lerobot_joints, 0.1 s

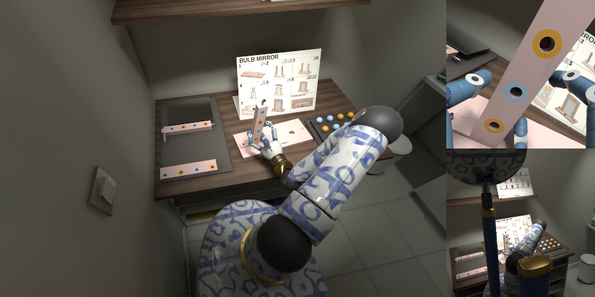R joints 57 64 18 133 123 85 -112, 519 -108 110, 98 21 1, 21 -98 -1, 73, tips 0 -45 147, 38 23 147, -38 22 146. Torso joints 583. Base. Head -10 55. Camera 11 139 756, 56 -10 -82, -17 -99 0
{"j1.pos": 56.6, "j2.pos": 64.5, "j3.pos": 17.7, "j4.pos": 133.1, "j5.pos": 122.5, "j6.pos": 85.2, "j7.pos": -111.6, "grip.pos": 52, "thumb_x.pos": 0.0, "thumb_y.pos": -45.4, "thumb_z.pos": 146.5, "index_x.pos": 37.8, "index_y.pos": 22.8, "index_z.pos": 146.8, "middle_x.pos": -38.1, "middle_y.pos": 22.2, "middle_z.pos": 146.4, "t1.pos": 582.6, "forward.pos": 0.0, "left.pos": 0.0, "turn_left.pos": 0.0, "pan.pos": -9.8, "tilt.pos": 55.2}

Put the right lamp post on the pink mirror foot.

{"j1.pos": 57.6, "j2.pos": 64.1, "j3.pos": 16.7, "j4.pos": 134.6, "j5.pos": 121.0, "j6.pos": 86.1, "j7.pos": -112.0, "grip.pos": 51, "thumb_x.pos": 0.0, "thumb_y.pos": -45.4, "thumb_z.pos": 146.5, "index_x.pos": 37.8, "index_y.pos": 23.1, "index_z.pos": 146.7, "middle_x.pos": -38.7, "middle_y.pos": 22.3, "middle_z.pos": 146.4, "t1.pos": 582.6, "forward.pos": 0.0, "left.pos": 0.1, "turn_left.pos": 0.0, "pan.pos": -9.7, "tilt.pos": 55.2}
